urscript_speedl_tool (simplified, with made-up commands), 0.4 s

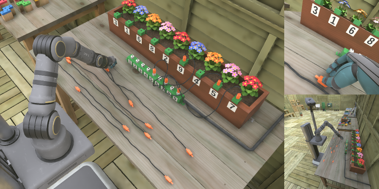R -179 1010 964, -20 95 25, 79 0 62, 12, tips 15 27 104, 18 51 105, 3 52 106. Base. Camera 1035, 0 79 61, 100 0 0

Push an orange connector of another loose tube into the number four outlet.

speedl(in_tool([0.000, 0.000, 0.000, 0.00, 0.00, 0.00]), a=5)
rq_move(255)
set_thumb([0.001, 0.011, -0.002])
set_index([0.000, -0.012, 0.000])
set_middle([0.000, -0.016, 0.000])
set_base([0.000, 0.000, 0.000])
